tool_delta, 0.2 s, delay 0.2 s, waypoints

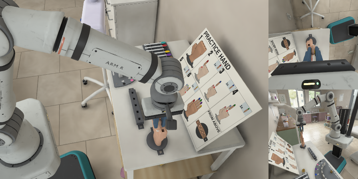R 83 601 343, 1 100 0, -98 1 -20, 13. Camera 817, 1 78 62, 100 -1 0

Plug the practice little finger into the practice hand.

R494477506501501499487
